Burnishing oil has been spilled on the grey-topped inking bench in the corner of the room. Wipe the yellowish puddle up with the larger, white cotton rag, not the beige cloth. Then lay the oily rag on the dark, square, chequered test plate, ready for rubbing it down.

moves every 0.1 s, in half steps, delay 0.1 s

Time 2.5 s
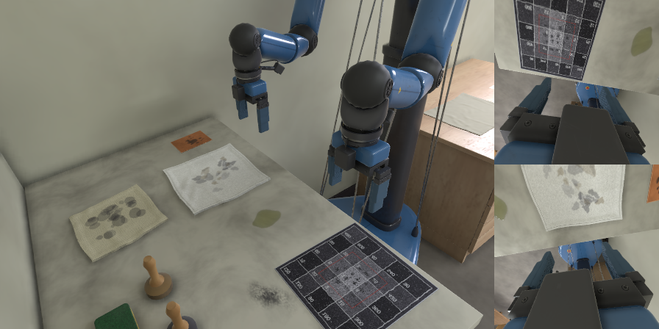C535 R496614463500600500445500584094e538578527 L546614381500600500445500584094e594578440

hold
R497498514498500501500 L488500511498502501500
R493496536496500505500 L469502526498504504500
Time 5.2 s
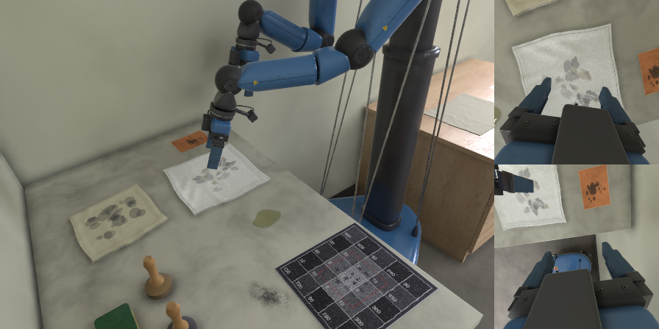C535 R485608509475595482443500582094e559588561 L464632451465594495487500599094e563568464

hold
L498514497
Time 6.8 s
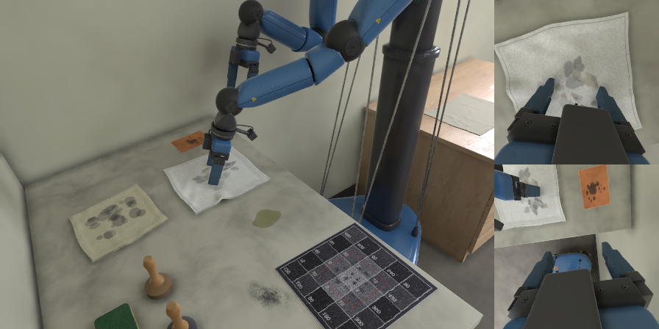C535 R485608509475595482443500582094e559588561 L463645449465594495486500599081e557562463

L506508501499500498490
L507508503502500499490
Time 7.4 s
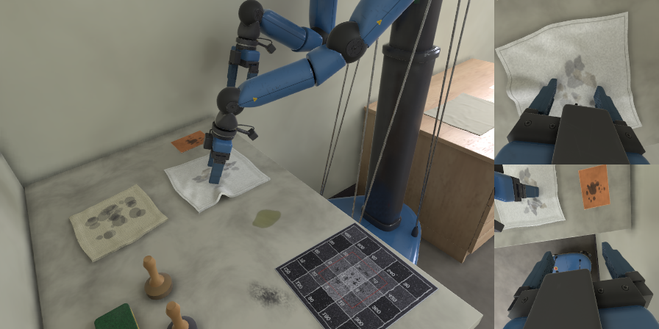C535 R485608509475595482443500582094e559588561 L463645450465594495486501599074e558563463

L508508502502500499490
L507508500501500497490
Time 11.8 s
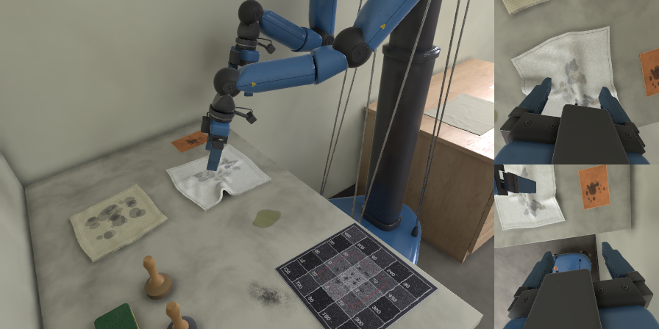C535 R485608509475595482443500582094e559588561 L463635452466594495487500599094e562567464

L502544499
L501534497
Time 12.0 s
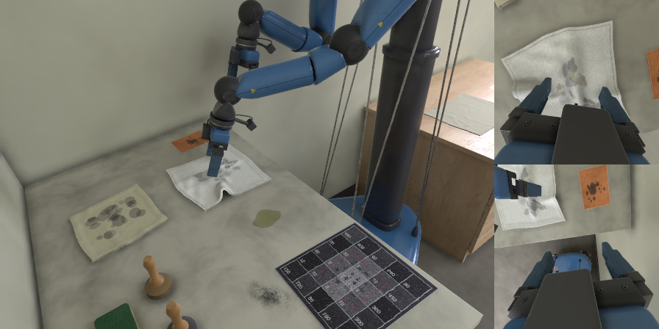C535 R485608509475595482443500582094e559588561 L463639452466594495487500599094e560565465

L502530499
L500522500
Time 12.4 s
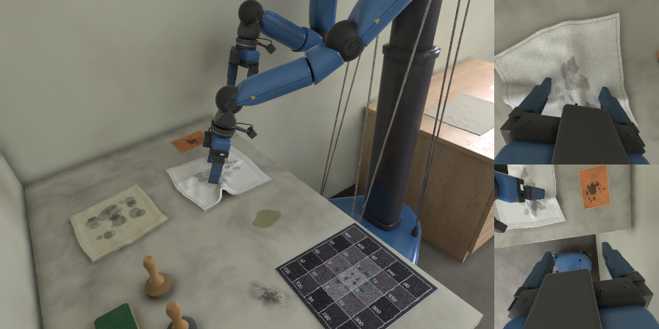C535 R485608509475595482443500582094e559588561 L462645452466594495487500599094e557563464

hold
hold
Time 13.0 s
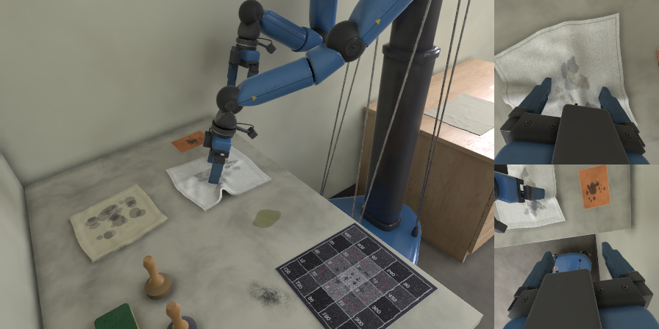C535 R485608509475595482443500582094e559588561 L463645452465594495487500599094e557563464

L508508502501500497490
L507508500501500497490
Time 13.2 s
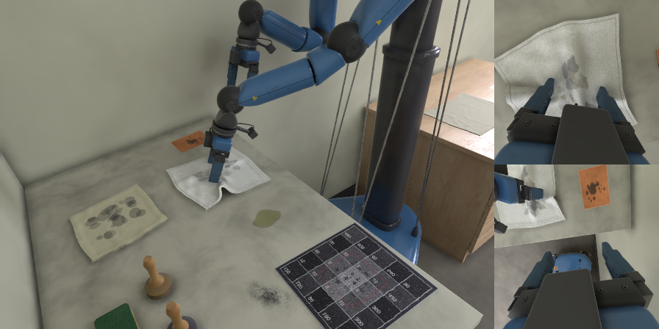C535 R485608509475595482443500582094e559588561 L463645452465594496488500599084e558564464

L507508500501500497490
L507508500501500497490
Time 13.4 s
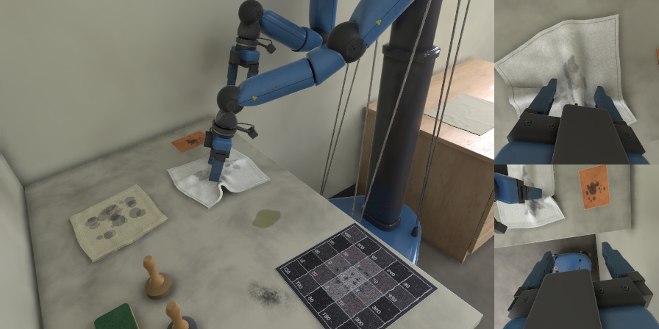C535 R485608509475595482443500582094e559588561 L463645452465594496488500599074e558564464

L508508502499500498490
L507508500500500500490
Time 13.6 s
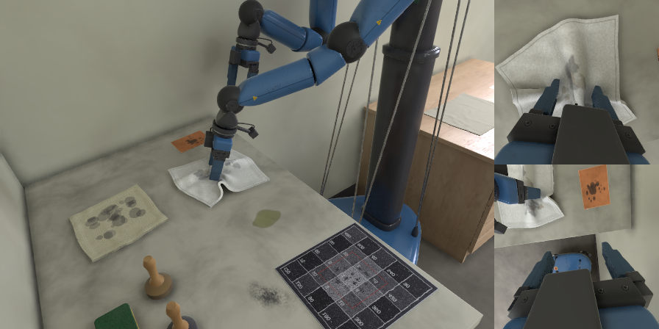C535 R485608509475595482443500582094e559588561 L463645452466594496488500599064e558564464

L509508499502500499490
L509508499501500497490
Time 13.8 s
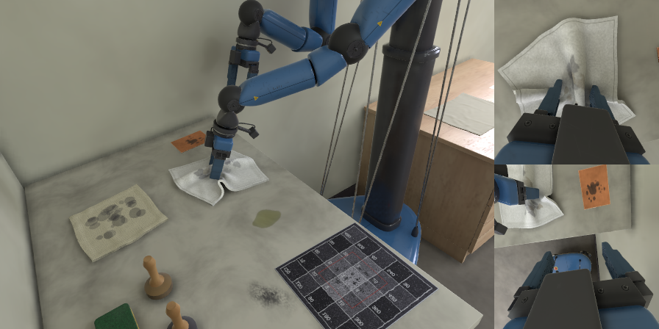C535 R485608509475595482443500582094e559588561 L464645452465594496488500599055e559565464

L507508500499500498490
L507508500500500500490
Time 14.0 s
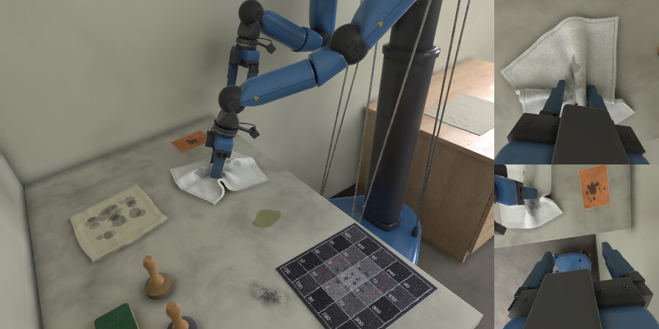C535 R485608509475595482443500582094e559588561 L464645452466594496488500599044e559565464

L508508502502498499490
L508508502501498497490
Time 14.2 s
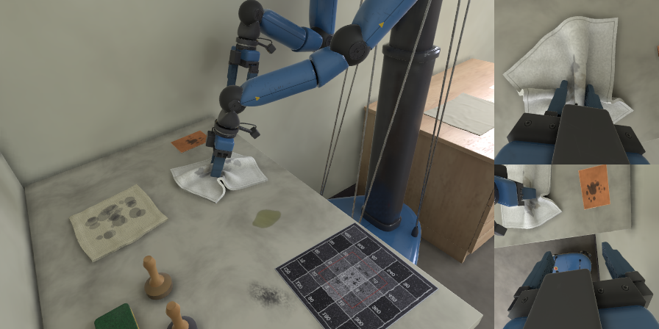C535 R485608509475595482443500582094e559588561 L464645452465594496488500599035e560566464

L507508500501500497490
L507508500499500498490
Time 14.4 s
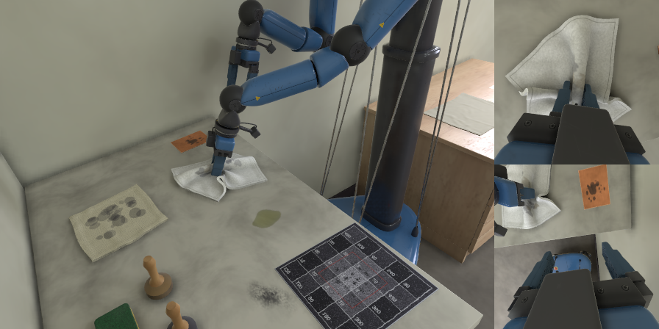C535 R485608509475595482443500582094e559588561 L465645452465594496487500599026e560566465

L507508500499500498490
L506508501502500499492
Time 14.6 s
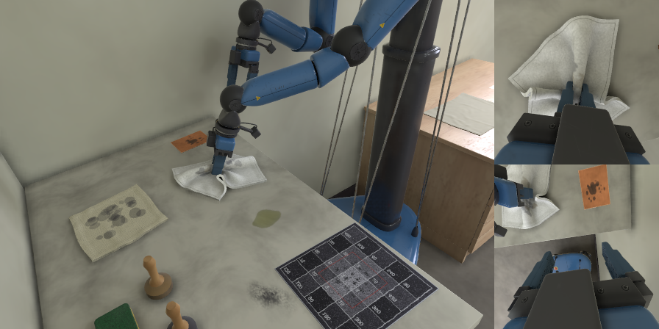C535 R485608509475595482443500582094e559588561 L465645452465594495487500599015e561566465

L504508499502500499492
L504508499501500497495
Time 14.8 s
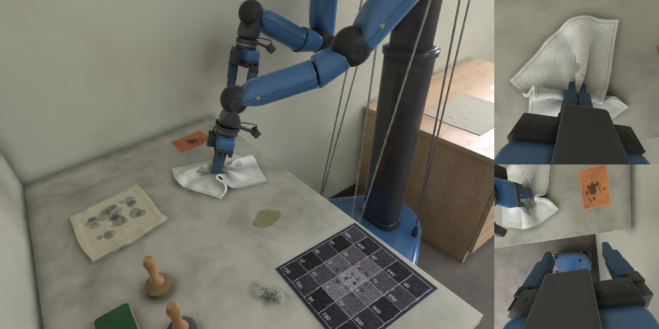C535 R485608509475595482443500582094e559588561 L465645452465594496487500599009e561566465

hold
hold
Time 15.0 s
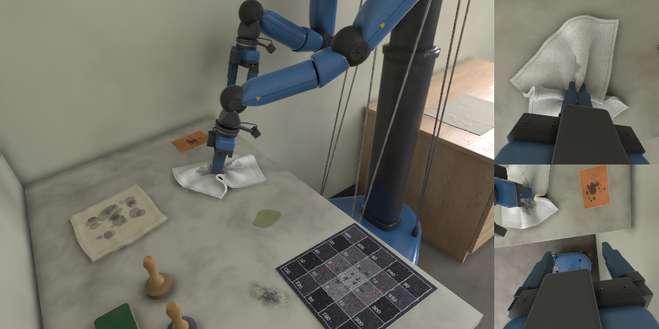C535 R485608509475595482443500582094e559588561 L465645452465594496487500599008e561566465

L508480494
L514450488500498500500
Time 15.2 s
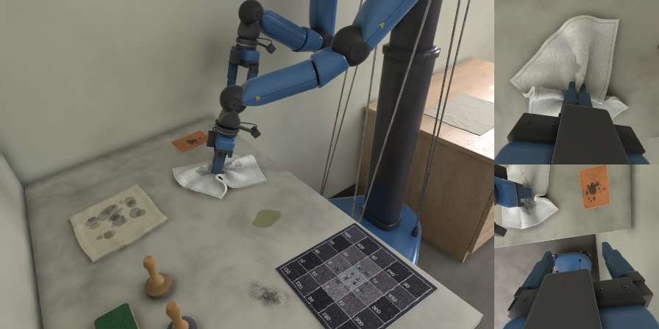C535 R485608509475595482443500582094e559588561 L465645452466594496487500599008e561566465

L512424482500496500500
L516412477500494500500
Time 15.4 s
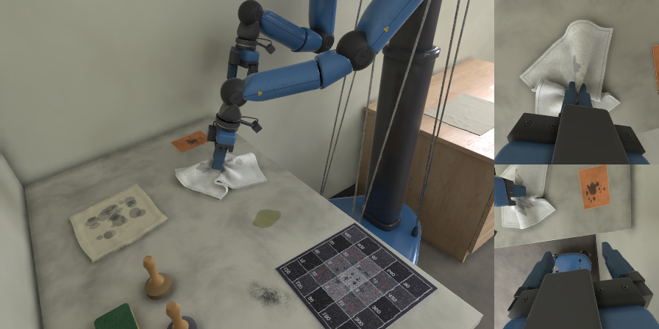C535 R485608509475595482443500582094e558588561 L467638451466594495486500599008e564569464

L523410467500492500500
L534420455500490500500
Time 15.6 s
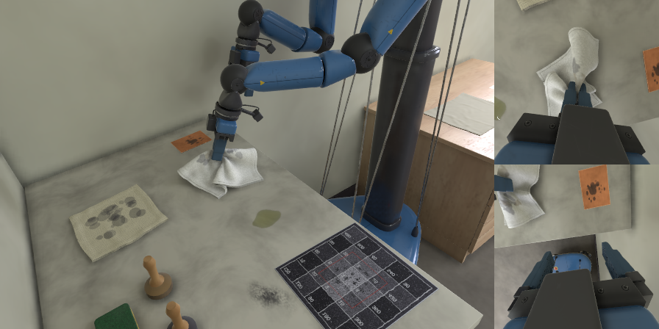C535 R485608509475595482443500582094e558588561 L469628448466594494484500599008e567571464

L545442435501484497500
L553466422501482497500
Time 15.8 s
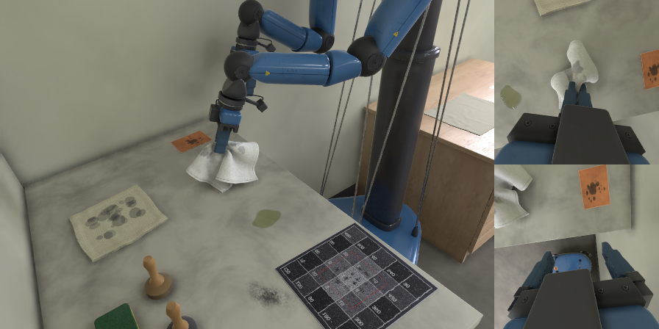C535 R485608509475595482443500582094e559588561 L473620442466594493480500598008e570573463

L558488414500480500500
L561502412500478500500
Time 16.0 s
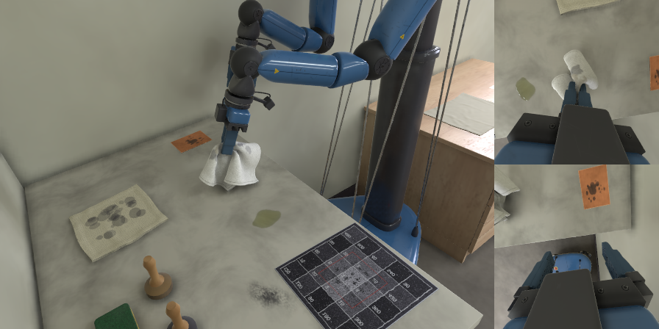C535 R485608509475595482443500582094e559588561 L478617433467594491473500596008e573574460

L564508413500478500500
L561508412499480498500
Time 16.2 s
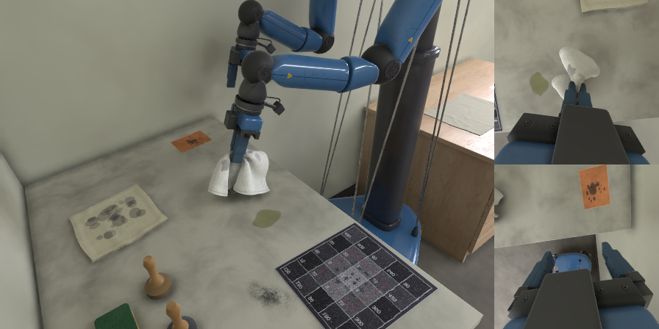C535 R485608509475595482443500582094e558588561 L485618423468594489465499594008e577576458

L561510412499480498500
L557510417500480500500
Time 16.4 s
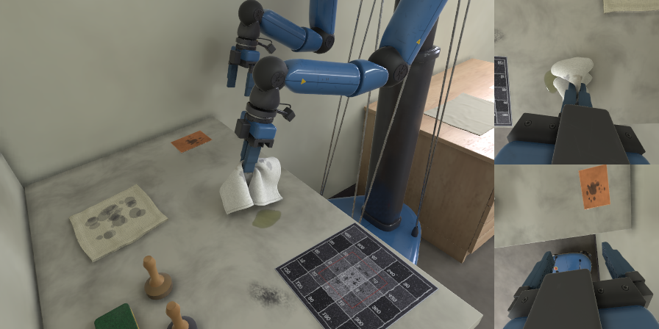C535 R485608509475595482443500582094e559588561 L492619414469594486458500591008e581578455

L546508432498484501500
L535504452497488499500
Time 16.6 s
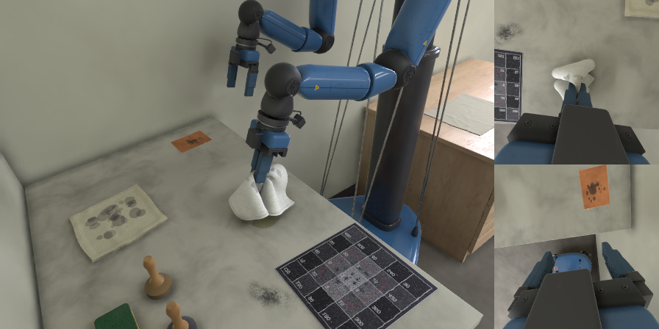C535 R485608509475595482443500582094e559588561 L498620405470594484452499588008e584579453

L519502475499492498500
hold
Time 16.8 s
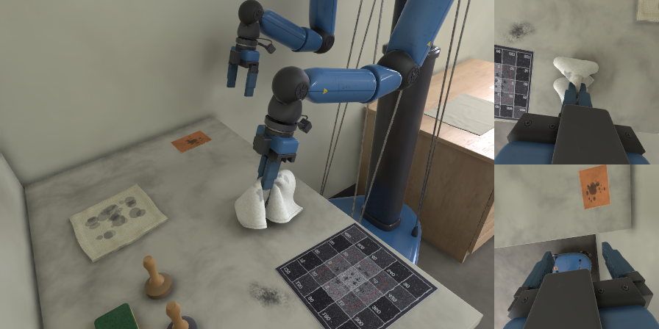C535 R485608509475595482443500582094e559588561 L501621400470594482449500586008e586579452

hold
hold
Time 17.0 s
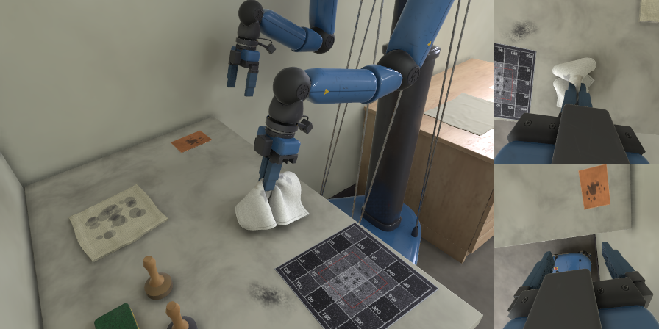C535 R485608509475595482443500582094e559588561 L502621400471594482448500585008e586579451

hold
hold
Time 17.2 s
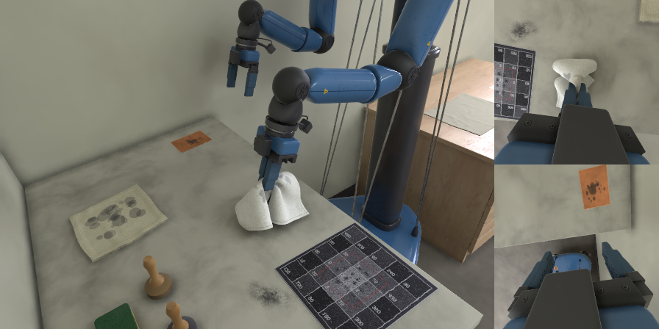C535 R485608509475595482443500582094e559588561 L501621400471594482448500585008e586579451

L500526500
L500556500
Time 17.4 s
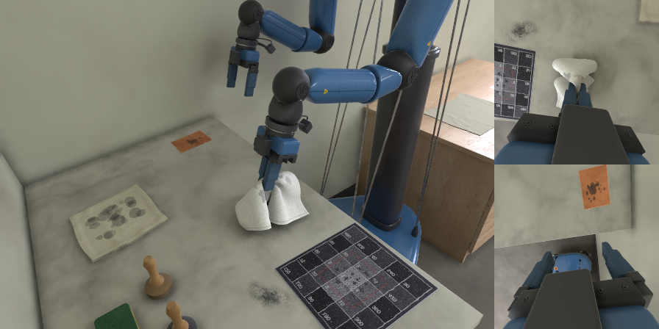C535 R485608509475595482443500582094e559588561 L501621400471594482448500585008e586579451

L501574502
L500578500
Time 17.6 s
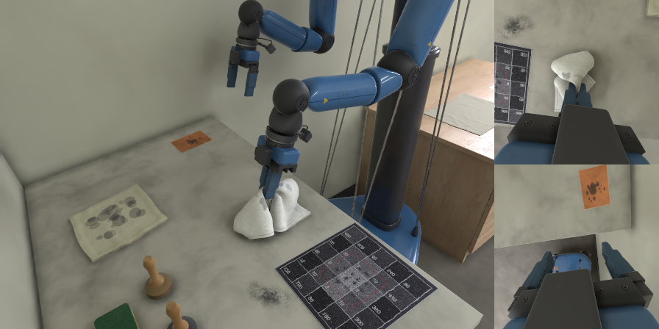C535 R485608509475595482443500582094e559588561 L501627400471594482448500585008e586579452

L502572499
L502556496
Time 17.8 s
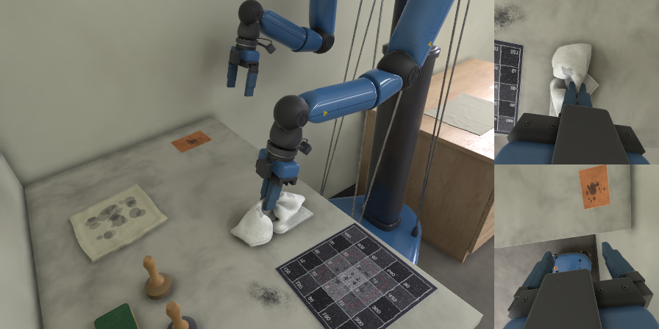C535 R485608509475595482443500582094e559588561 L501638400471594482448500586008e587580452

L504536485
L503522473
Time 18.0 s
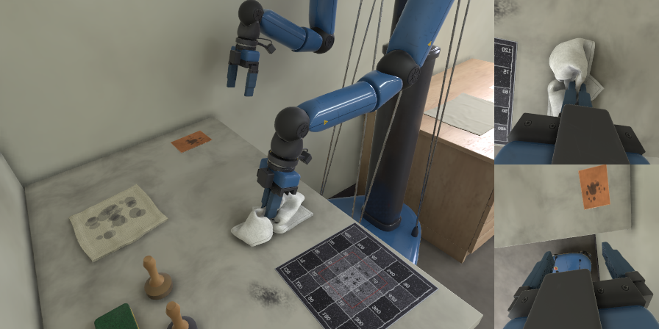C535 R485608509475595482443500582094e559588561 L501643399471594482448500586008e586579452

L491518465
L474516462
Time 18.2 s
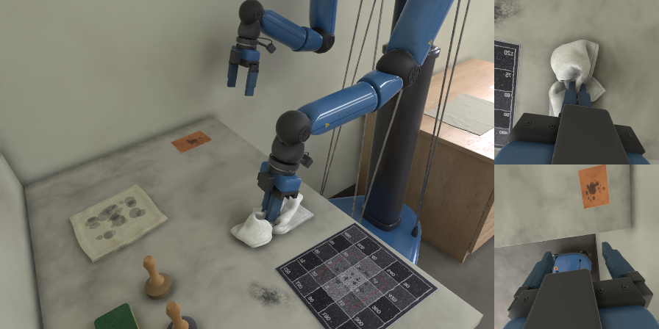C535 R485608510475595482443500582094e559588561 L501643397470594482448500586008e585579450

L459516475
L454516497
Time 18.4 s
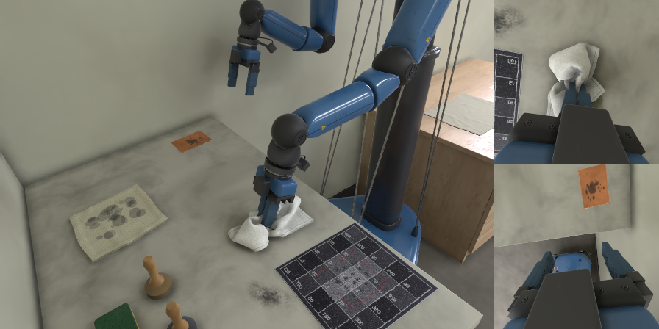C535 R486608510475595482443500582094e559588561 L499643394470594482448500586008e582576447

L463516523
R497502499 L477516545
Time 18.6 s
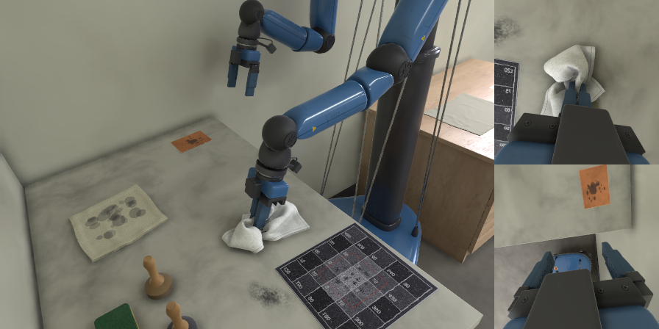C535 R486608509475595482442500582094e559588561 L494643393471594482448500585008e577573445

L497516556
L514516559
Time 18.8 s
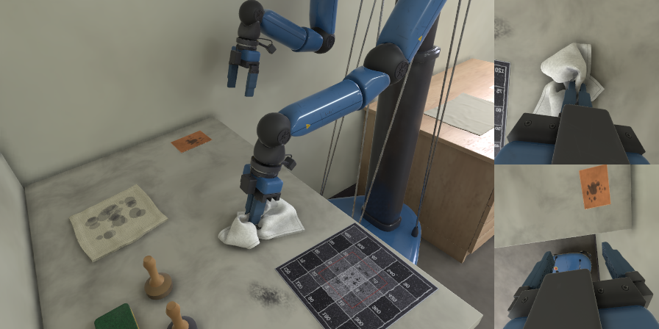C535 R485608509475595482443500582094e559588561 L491643398470594481448501585008e576573447

L530516554
L542516547
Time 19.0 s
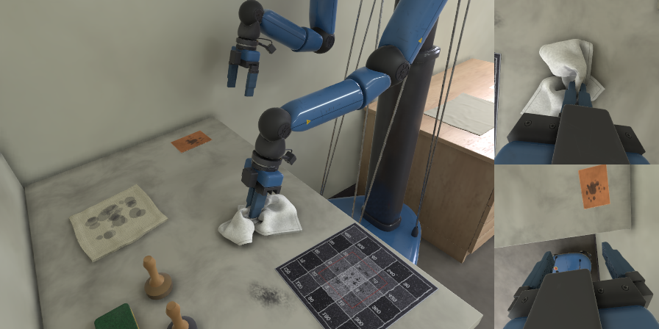C535 R485608510475595482443500582094e559588561 L493643403470593481448501585008e579576450

L552518533
R499498498 L556518522
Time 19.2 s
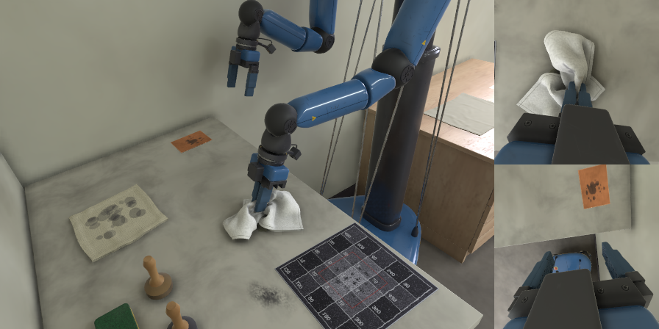C535 R485608510475595482443500582094e559588561 L496643408469593481448500586008e584579454

L560518510
R499500498 L561518497
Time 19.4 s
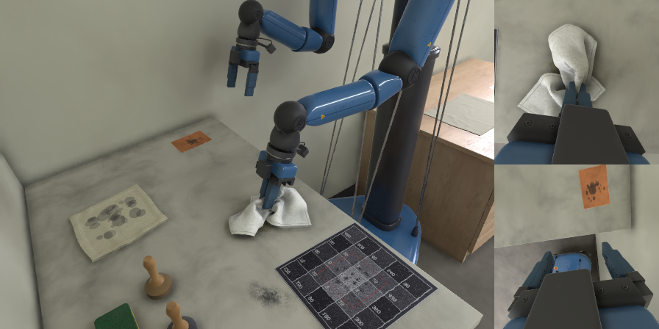C535 R485608510475595482443500582094e559588561 L502643409469593481448500586008e589582456

L555518477
L544518462
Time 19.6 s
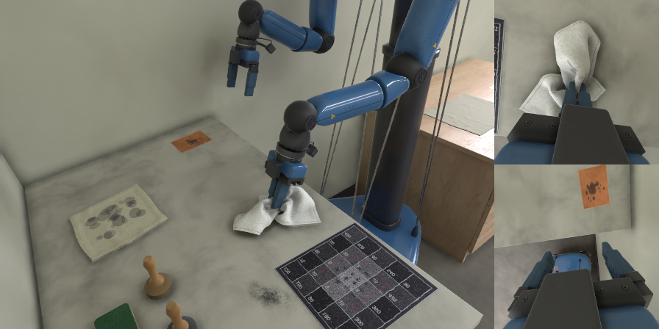C535 R485608510475595482443500582094e559588561 L507643408469593482448499586008e594583458

L525516451
L507516444
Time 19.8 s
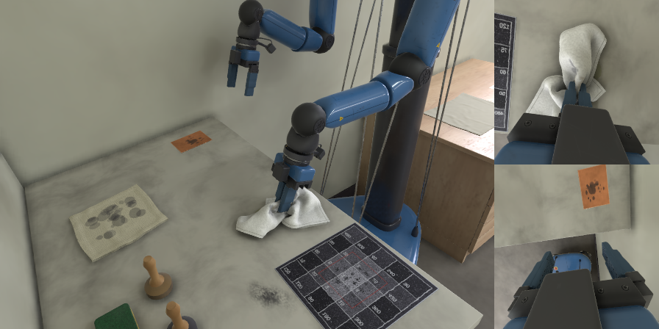C535 R485608510475595482443500582094e559588561 L510643404469594482448499586008e596584457

L490516444
L475516449
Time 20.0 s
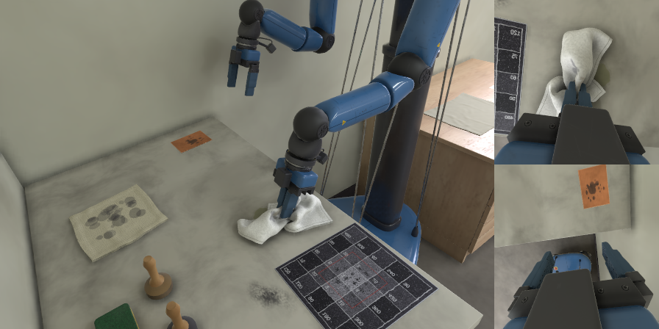C535 R485608510475595482443500582094e559588561 L510643399470594483448499586008e594583455

L462516458
R498502497 L454516468
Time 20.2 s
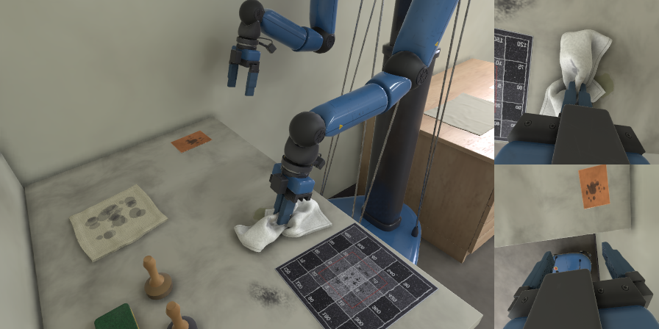C535 R486608510475595482443500582094e559588561 L507643394471594483448500585008e590581451

L448516480
R497502495 L445516494
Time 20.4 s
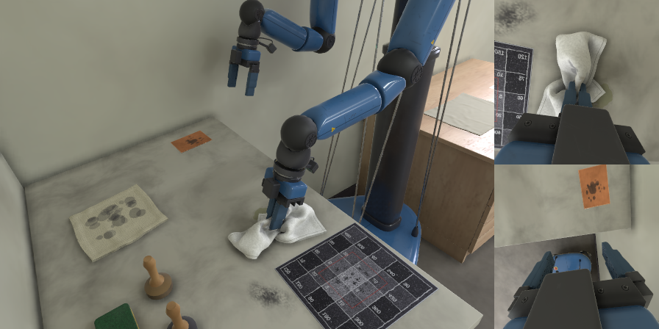C535 R486608510475595482443500582094e559588561 L503643391471594482448500585008e585578447

L447516512
L452516528
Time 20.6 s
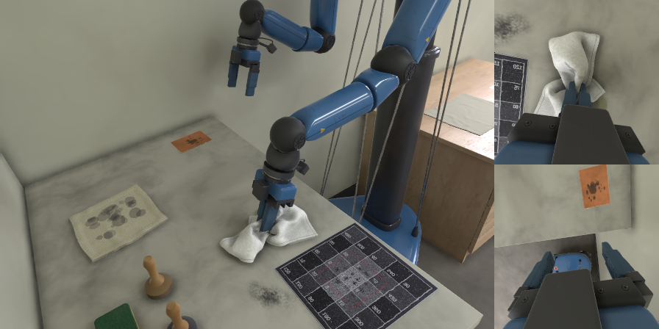C535 R486608509475595482443500582094e559588561 L497643391471594482448501585008e580574445

R494502499 L466516545
L484516555
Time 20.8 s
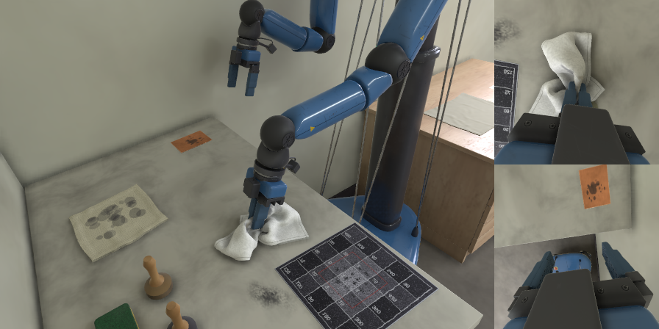C535 R486608509475595482443500582094e559588561 L493643393471594481448501585008e577573445

R497500499 L507516556
L524516556
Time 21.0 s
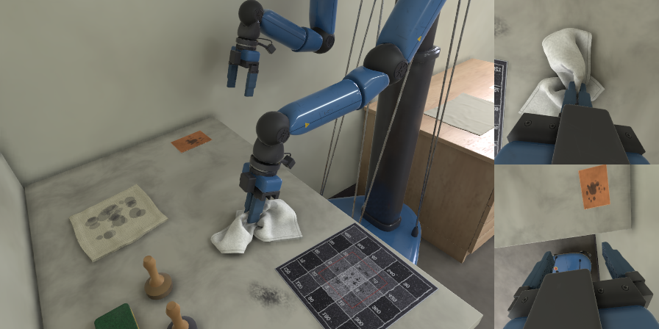C535 R485608509475595482443500582094e559588561 L491643399470593481448501585008e577574448

L537516550
L546518541
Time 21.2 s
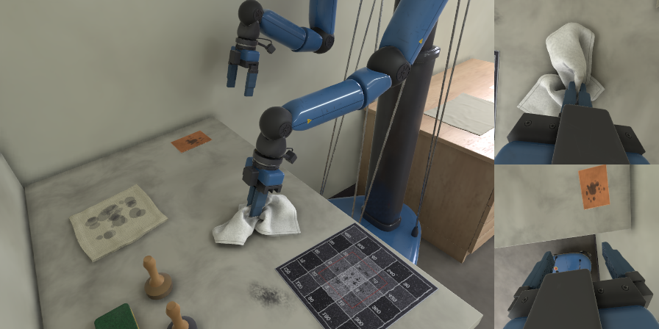C535 R485608509475595482443500582094e558588561 L493643404470593481448501585008e580577451

L555518530
R500500500 L560518520
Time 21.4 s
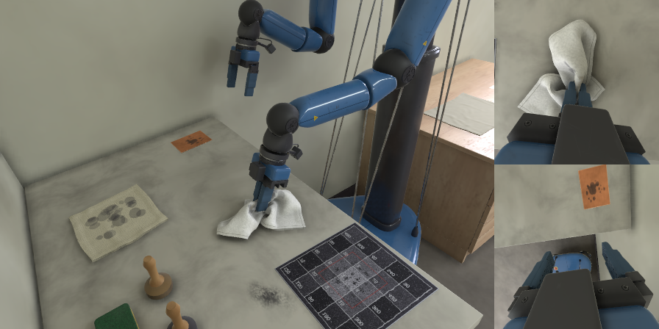C535 R485608509475595482443500582094e558588561 L497643408469593481448500585008e585580454

L560518502
L559518486
